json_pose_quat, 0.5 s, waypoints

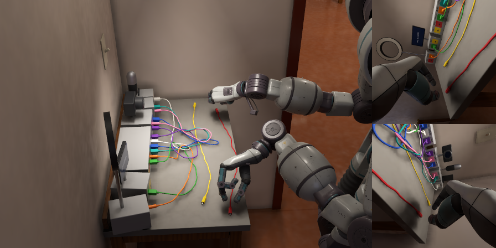R 564 -347 66, 28 -66 -69, 96 24 16, 7, tips 21 38 153, 24 78 154, 9 54 93. L 435 228 63, 3 71 -70, -98 -12 -16, 7, tips 21 -39 153, 24 -78 154, 8 -54 93. Base. Camera 327 1274 1084, 19 -80 -57, -98 -21 -4
{"right": {"position": [0.564, -0.347, 0.066], "rotation": [0.350, 0.590, 0.705, -0.177], "gripper": 0.007, "thumb": [0.021, 0.038, 0.153], "index": [0.024, 0.078, 0.154], "middle": [0.009, 0.054, 0.093]}, "left": {"position": [0.435, 0.228, 0.063], "rotation": [0.308, -0.711, 0.587, 0.234], "gripper": 0.007, "thumb": [0.021, -0.039, 0.153], "index": [0.024, -0.078, 0.154], "middle": [0.008, -0.054, 0.093]}, "base": [0.000, 0.000, 0.000]}

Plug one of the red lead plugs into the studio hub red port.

{"right": {"position": [0.563, -0.345, 0.022], "rotation": [0.438, 0.537, 0.685, -0.223], "gripper": 0.008}, "left": {"position": [0.437, 0.226, 0.020], "rotation": [0.377, -0.675, 0.555, 0.308], "gripper": 0.006, "index": [0.025, -0.078, 0.154]}}
